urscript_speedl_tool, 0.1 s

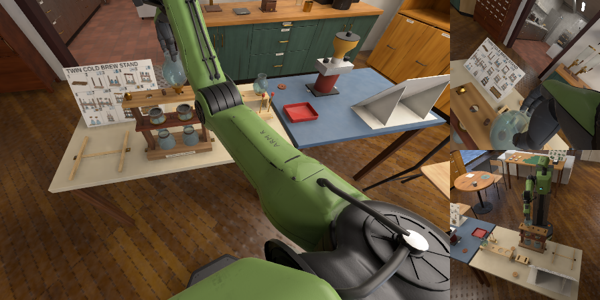R -173 249 585, 0 100 0, -48 0 88, 39, tips 15 18 124, 24 71 125, 6 73 126, -10 43 55. Base. Head -25 52. Camera 685, 0 79 61, 100 0 0

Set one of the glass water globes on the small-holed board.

speedl(in_tool([0.004, -0.004, 0.015, 0.05, -0.06, -0.19]), a=5)
rq_move(191)
set_thumb([0.000, 0.000, 0.000])
set_index([0.000, 0.000, 0.000])
set_middle([0.000, 0.000, 0.000])
set_ring([0.000, 0.000, 0.000])
set_base([0.000, 0.000, 0.00])
set_head([0.00, 0.00])
